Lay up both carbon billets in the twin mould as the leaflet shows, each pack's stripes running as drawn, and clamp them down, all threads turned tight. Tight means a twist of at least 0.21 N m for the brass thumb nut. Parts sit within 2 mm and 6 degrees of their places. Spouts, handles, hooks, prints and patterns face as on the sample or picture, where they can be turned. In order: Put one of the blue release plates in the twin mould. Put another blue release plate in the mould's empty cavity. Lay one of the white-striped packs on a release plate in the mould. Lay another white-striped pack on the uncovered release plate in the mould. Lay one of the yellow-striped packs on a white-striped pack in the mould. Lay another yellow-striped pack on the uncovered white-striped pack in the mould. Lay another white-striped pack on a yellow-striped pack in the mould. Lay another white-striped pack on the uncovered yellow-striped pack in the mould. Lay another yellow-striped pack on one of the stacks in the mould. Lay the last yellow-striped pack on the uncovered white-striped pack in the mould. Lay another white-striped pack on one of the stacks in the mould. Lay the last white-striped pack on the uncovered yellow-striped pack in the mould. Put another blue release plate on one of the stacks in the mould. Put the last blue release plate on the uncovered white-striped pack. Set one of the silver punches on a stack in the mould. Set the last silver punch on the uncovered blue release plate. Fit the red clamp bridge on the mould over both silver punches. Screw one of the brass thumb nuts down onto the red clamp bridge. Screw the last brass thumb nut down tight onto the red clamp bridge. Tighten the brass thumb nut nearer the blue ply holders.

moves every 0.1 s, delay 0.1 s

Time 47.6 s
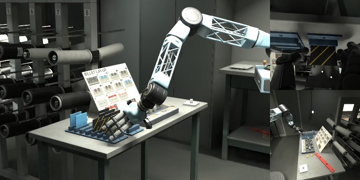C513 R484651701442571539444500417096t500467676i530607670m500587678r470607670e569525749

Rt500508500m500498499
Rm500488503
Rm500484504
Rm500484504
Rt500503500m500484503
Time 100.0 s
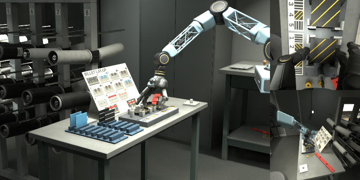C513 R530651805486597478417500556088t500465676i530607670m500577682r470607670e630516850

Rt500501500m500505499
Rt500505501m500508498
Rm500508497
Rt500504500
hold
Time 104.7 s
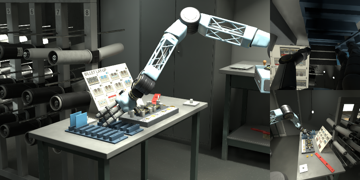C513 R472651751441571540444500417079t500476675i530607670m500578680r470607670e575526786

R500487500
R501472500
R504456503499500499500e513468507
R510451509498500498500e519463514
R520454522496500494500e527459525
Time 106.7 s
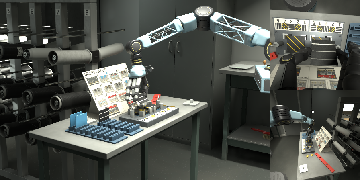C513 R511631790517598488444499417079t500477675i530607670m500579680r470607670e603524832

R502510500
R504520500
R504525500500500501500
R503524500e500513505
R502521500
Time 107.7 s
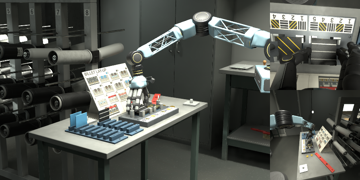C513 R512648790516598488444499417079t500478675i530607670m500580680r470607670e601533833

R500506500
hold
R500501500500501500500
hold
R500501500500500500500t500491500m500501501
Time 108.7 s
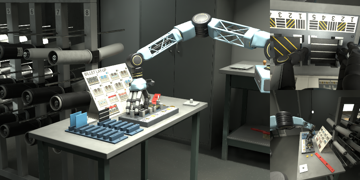C513 R511650790516598487444499417093t500465674i530607670m500581681r470607670e600534833

Rm500507498
Rm500504498
Rm500502498
Rm500501498
Rm500500499
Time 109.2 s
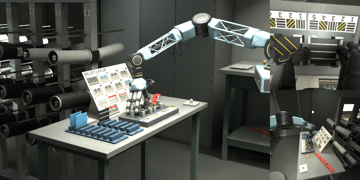C513 R511650790516598487444499417094t500469675i530607670m500587679r470607670e600534833

hold
hold
R500485500
R500469500t500500501e508483502
R498453498502500503500e510471500
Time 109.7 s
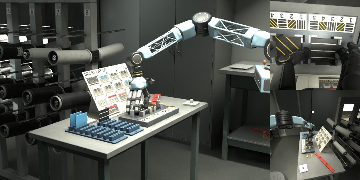C513 R511644790516598488444499417094t500469675i530607670m500587678r470607670e602530833

R494448494504500506500e510462495
R481453484511500515500e507452485
R470466475518500524500e501446472
R463483469520500527500e492451460
R461495468519500527500e483463452
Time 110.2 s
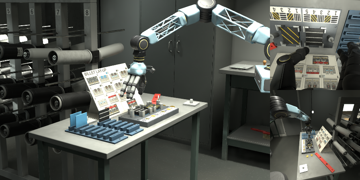C513 R499624782486598510443500418094t500469676i530607670m500587678r470607670e603507823

R460503468517499525500e477477450
R458505467516499524500e472489449
R455507465514499522500e467504449
R453511464513499519500e464518451
R456522467511500515500e463532456
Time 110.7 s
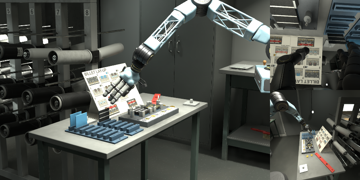C513 R476627765450580534444500417094t500469676i530607670m500587678r470607670e588504797

R462535472508500512500e465542463
R474545482505499507500e473543475
R487547491502499504500e480539485
R496540498e487530493
R499530500e492522497
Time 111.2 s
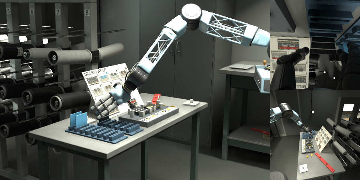C513 R464646756442571540443500418094t500469676i530607670m500587678r470607670e575524785

R500518500e496513499
Re498505499
hold
hold
hold
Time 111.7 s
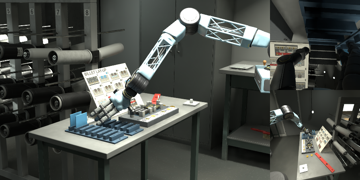C513 R464651756441571539444500417094t500469676i530607670m500587678r470607670e574527785

hold
Rt500504500m500496500
Rm500484505
Rm500484504
Rm500484504
Rt500503499m500484503
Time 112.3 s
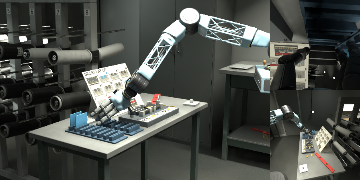C513 R464651756441571539444500417081t500471677i530607670m500575681r470607670e574527785

Rt500505498m500484503
Rt500507497
Rt500509496
Rt500511496
Rt500512496
hold
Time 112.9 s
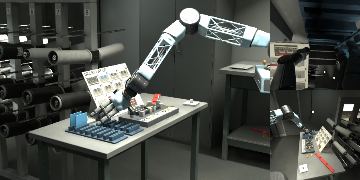C513 R464651756441571539444499417079t500473675i530607670m500575682r470607670e574527785

hold
R501485500
R501470500e507479502
R505453503499504498500e512469505
R512449508497509495500e515466507
R522454518493517491500e517468512
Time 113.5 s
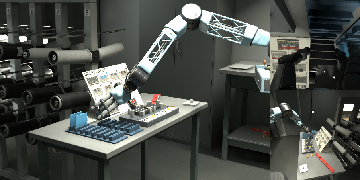C513 R466637757444572540441500419079t500474675i530607670m500576682r470607670e579515787

R534466526489524488500e517477519
R543480534484531486500e518487529
R549491539480536486500e519496538
R551496541478537488500e524499546
R550498539477536491500e529500552
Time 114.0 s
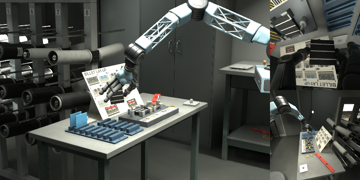C513 R487625773481591537409499458079t500474675i530607670m500576682r470607670e590508803

R547498536478533494500e534499553
R543499534479530497500e538499552
R539499532481527499500e541498549
R538499530482526500500e544498547
R536500528483525502500e547498545
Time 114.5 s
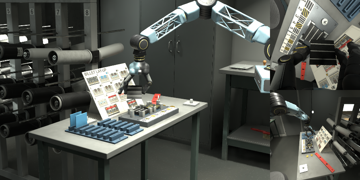C513 R509624790499600506401499511079t500474675i530607670m500576682r470607670e610506829

R535502527484524503500e550500543
R535505526485523505500e552501540
R534510525486521505500e551503536
R526515519489516505500e539507528
R516519512493511503500e524510519
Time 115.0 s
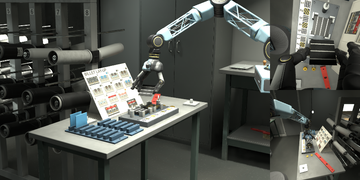C513 R527626804489598482413500550079t500474675i530607670m500576682r470607670e635506848

R507514505
R503506501499502500500
hold
hold
R499509500501500501500
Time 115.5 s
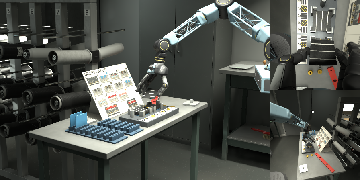C513 R530631805486597478417500556079t500474675i530607670m500576682r470607670e637508850

R499519499
R499525498501500501500e493512502
R499524499501500502500
R500522499
R500518500
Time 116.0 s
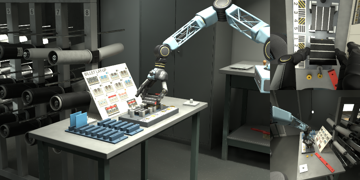C513 R530641805484597480417498556079t500474675i530607670m500576682r470607670e634513851

R501515501
R501513503
R501511502
R500510501
hold
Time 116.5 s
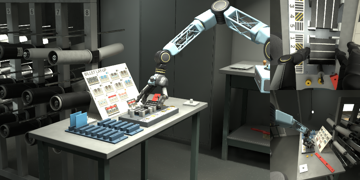C513 R530649805483597480417498556079t500474675i530607670m500576682r470607670e632516851

Rt500500501
Rt500499502
R500502500t500500502
Rt500493501m500502501
Rt500490499m500501501
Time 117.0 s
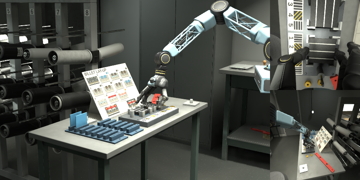C513 R530650806483596480417497556080t500469677i530607670m500573682r470607670e631516851

Rt500488497
Rt500497499m500501501
Rt500502500
Rt500505500m500503500
Rt500504500m500507498
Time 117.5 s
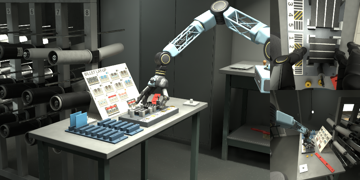C513 R530650805483597480417497556092t500462676i530607670m500577683r470607670e631516851

Rm500507497
Rm500506497
Rm500505497
Rm500503498
hold
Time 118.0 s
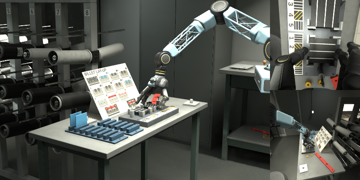C513 R530650805483597480417497556097t500465676i530607670m500586680r470607670e631516851

hold
R499486500m500500499e505496501
R498471498500499500500e508488499
R491458493502493498500e500483493
R482454486505486497500e487484485
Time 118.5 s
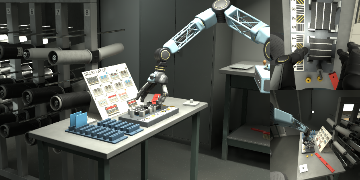C513 R529639805485597480415497553098t500465676i530607670m500586678r470607670e633512850

R469463477508478496500e468492476
R463477471510473495500e453501468
R459490467512471495500e446507463
R459496467513472497500e447508460
R459498467514473499500e450507457
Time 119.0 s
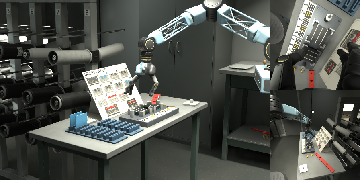C513 R510628791498600495400498509098t500465676i530607670m500586678r470607670e611512834

R458499466514473501500e454507455
R455500464515473502500e456507451
R453500463516473504500e459506449
R450499460516474506500e463505447
R449500458517474508500e466507446
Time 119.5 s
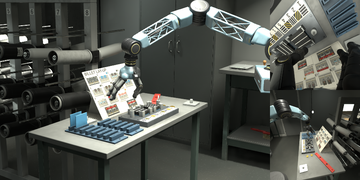C513 R486628772491598519408499461098t500465676i530607670m500586678r470607670e588516809

R447500457516475509500e470508447
R447500457515477511500e474509449
R447500458515480513500e477510450
R447501458514482514500e480513451
R447502458513484514500e481518452
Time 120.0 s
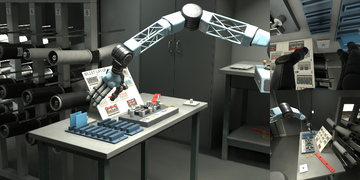C513 R458628750464586535430500428098t500465676i530607670m500586678r470607670e575522781

R449507460512486514500
R456520465509489513500
R466534473507492511500
R479543484504495508500e490537477
R490543493502498505500e494533487
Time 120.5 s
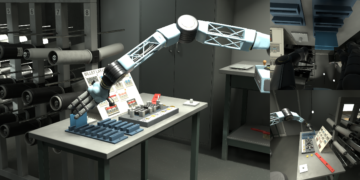C513 R437640734443572540443501418098t500465676i530607670m500586678r470607670e567539760

R497536499e496526493
R499527500e499517497
R500514501500499501500
hold
hold
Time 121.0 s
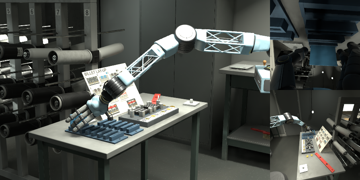C513 R437651733441571540444500417098t500465676i530607670m500586678r470607670e565547758

hold
R500501500t500510500m500497500
Rm500486504
Rm500484504
Rm500484504
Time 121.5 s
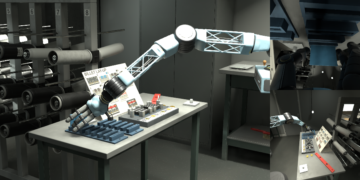C513 R437652733441571540444500417081t500473676i530607670m500577681r470607670e565547758

Rt500505499m500484503
Rt500508498m500484503
Rt500512497
Rt500514495
Rt500516494
Rt500517494
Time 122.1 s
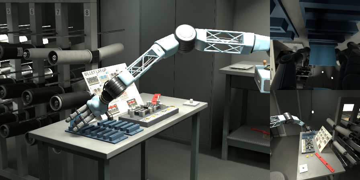C513 R437651733441571540444500417079t500474676i530607670m500576681r470607670e565547758

hold
hold
R500485500
R501470501500500499500
R506454504498501497500e505469513
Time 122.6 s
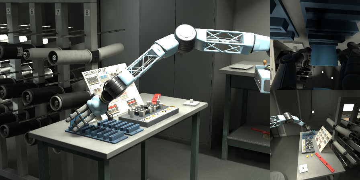C513 R436648733441571540444500417079t500477675i530607670m500579680r470607670e566543759

R513449508495503493500e508465521
R526453517489507486500e511466533
R539464526484511480500e513474542
R549479534480517477500e514485548
R554491537477521477500e514495552
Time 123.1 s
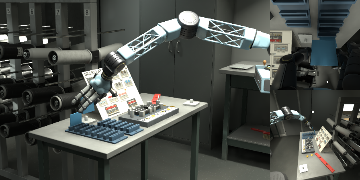C513 R453626744467590530432499427079t500478675i530607670m500580680r470607670e572528777

R557497537477525480500e517498555
R556498537478529483500e522499557
R553497535479530487500e526498559
R550498532481531491500e531495560
R547499530484532494500e535492557
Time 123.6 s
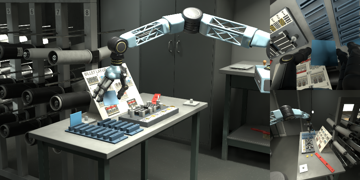C513 R479625760497600503407499463079t500478675i530607670m500580680r470607670e585524807

R545499529486532496500e539489554
R544500527487533498500e543486551
R544501527489535499500e548482548
R545504527490537501500e550477542
R543509525492537502500e548474533
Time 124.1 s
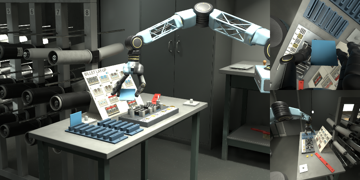C513 R502624774495598482403499523079t500478675i530607670m500580680r470607670e608515833

R532516519494528501500
R519519510497517500500
R507514504499507500500
hold
R501500501500500500500
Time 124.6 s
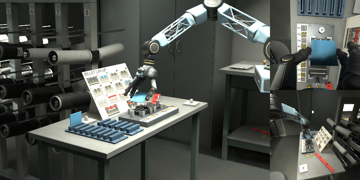C513 R513631780485597479417500556079t500478675i530607670m500580680r470607670e617510838

hold
R500502500
R500511498
R500522497e492513500
R500528497e491515500
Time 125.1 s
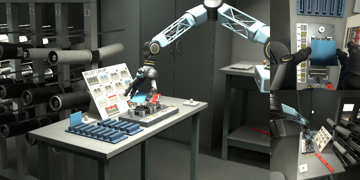C513 R513634780486597479417500556079t500478675i530607670m500580680r470607670e615512838

R500527498e492513500
R501523500501501501500e494510500
R501519501e495509500
R501515501e497507500
R501512501500500500500e497506500
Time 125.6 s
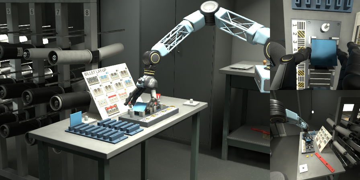C513 R514647780485597479418499557079t500478675i530607670m500579680r470607670e612518838

R500507500e498504500
Re499501500
hold
hold
Rt500491500m500500501
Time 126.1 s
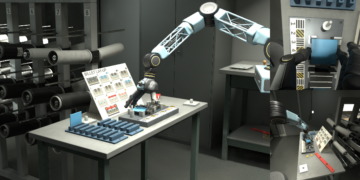C513 R514649780485597479418499557078t500478675i530607670m500580680r470607670e612519838

Rt500486500m500496503
Rt500487499m500494503
Rt500490499m500494503
Rt500499500m500497502
Rt500504501m500500501
